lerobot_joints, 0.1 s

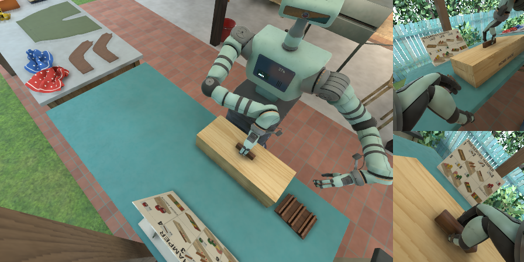R joints 83 7 -71 96 79 -128 142, 428 132 896, 1 1 -100, 100 -1 1, 14, tips 12 25 104, 17 51 105, 3 52 105. L joints -26 48 40 109 131 -90 3, 279 455 868, -6 -51 -86, -97 24 -8, 52, tips 12 -7 105, 18 -72 105, 4 -72 105. Torso joints 219. Base. Camera 906 194 1646, -44 -33 -83, -68 73 7
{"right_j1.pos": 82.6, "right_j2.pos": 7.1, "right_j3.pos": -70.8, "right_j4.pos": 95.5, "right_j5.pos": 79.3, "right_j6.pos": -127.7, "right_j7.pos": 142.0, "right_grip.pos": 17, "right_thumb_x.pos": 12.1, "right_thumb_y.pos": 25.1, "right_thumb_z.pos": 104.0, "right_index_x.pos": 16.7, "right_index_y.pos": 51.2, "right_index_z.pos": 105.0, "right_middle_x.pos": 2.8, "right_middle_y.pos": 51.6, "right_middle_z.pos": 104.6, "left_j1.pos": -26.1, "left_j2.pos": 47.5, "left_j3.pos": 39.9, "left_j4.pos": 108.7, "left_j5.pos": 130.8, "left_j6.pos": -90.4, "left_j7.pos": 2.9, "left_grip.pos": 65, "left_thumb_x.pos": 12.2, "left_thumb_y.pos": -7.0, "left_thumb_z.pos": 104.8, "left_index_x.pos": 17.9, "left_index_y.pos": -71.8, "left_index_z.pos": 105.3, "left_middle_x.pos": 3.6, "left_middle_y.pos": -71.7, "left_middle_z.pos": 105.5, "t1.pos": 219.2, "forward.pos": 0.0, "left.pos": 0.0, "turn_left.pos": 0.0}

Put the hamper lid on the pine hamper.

{"right_j1.pos": 81.9, "right_j2.pos": 7.1, "right_j3.pos": -71.3, "right_j4.pos": 95.3, "right_j5.pos": 78.2, "right_j6.pos": -126.8, "right_j7.pos": 141.5, "right_grip.pos": 0, "right_thumb_x.pos": 16.2, "right_thumb_y.pos": 60.0, "right_thumb_z.pos": 86.1, "right_index_x.pos": 16.7, "right_index_y.pos": 27.9, "right_index_z.pos": 93.7, "right_middle_x.pos": 3.6, "right_middle_y.pos": 39.4, "right_middle_z.pos": 99.7, "left_j1.pos": -26.0, "left_j2.pos": 47.6, "left_j3.pos": 39.9, "left_j4.pos": 108.6, "left_j5.pos": 130.7, "left_j6.pos": -90.3, "left_j7.pos": 3.0, "left_grip.pos": 65, "left_thumb_x.pos": 12.2, "left_thumb_y.pos": -6.8, "left_thumb_z.pos": 104.8, "left_index_x.pos": 17.8, "left_index_y.pos": -72.0, "left_index_z.pos": 105.3, "left_middle_x.pos": 3.6, "left_middle_y.pos": -71.9, "left_middle_z.pos": 105.5, "t1.pos": 219.1, "forward.pos": 0.2, "left.pos": 0.0, "turn_left.pos": 0.0}
